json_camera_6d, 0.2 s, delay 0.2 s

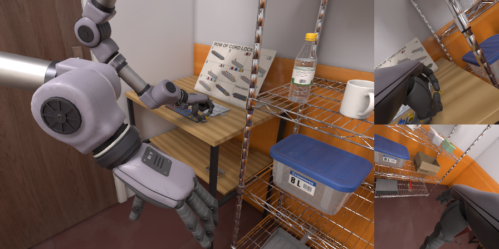R -25 146 382, 1 89 46, 100 3 -8, 96, tips 15 -12 123, 26 105 124, 5 106 125, -16 106 122, -40 102 103. L 79 -33 996, 37 73 58, -75 60 -28, 0, tips 15 -36 109, 21 -53 110, 5 -44 68, -12 -41 60, -27 -39 55. Base. Camera 1273, -1 -89 -45
{"right": {"position": [-0.025, 0.146, 0.382], "rotation": [0.088, -0.454, 0.886, 0.996, 0.031, -0.083], "gripper": 0.096, "thumb": [0.015, -0.012, 0.123], "index": [0.026, 0.105, 0.124], "middle": [0.005, 0.106, 0.125], "ring": [-0.016, 0.106, 0.122], "little": [-0.040, 0.102, 0.103]}, "left": {"position": [0.079, -0.033, 0.996], "rotation": [0.554, 0.327, -0.766, -0.747, 0.601, -0.284], "gripper": 0.000, "thumb": [0.015, -0.036, 0.109], "index": [0.021, -0.053, 0.110], "middle": [0.005, -0.044, 0.068], "ring": [-0.012, -0.041, 0.060], "little": [-0.027, -0.039, 0.055]}, "base": [0.000, 0.000, 0.000]}

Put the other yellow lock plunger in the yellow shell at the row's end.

{"right": {"position": [-0.025, 0.146, 0.382], "rotation": [0.089, -0.454, 0.887, 0.996, 0.031, -0.084], "gripper": 0.096, "thumb": [0.015, -0.012, 0.123], "index": [0.026, 0.105, 0.124], "middle": [0.005, 0.106, 0.125], "ring": [-0.016, 0.106, 0.122], "little": [-0.040, 0.102, 0.103]}, "left": {"position": [0.074, -0.044, 1.008], "rotation": [0.375, 0.557, -0.741, -0.840, 0.542, -0.017], "gripper": 0.000, "thumb": [0.016, -0.040, 0.107], "index": [0.021, -0.050, 0.108], "middle": [0.005, -0.044, 0.068], "ring": [-0.012, -0.041, 0.060], "little": [-0.027, -0.039, 0.055]}, "base": [0.000, 0.000, 0.000]}
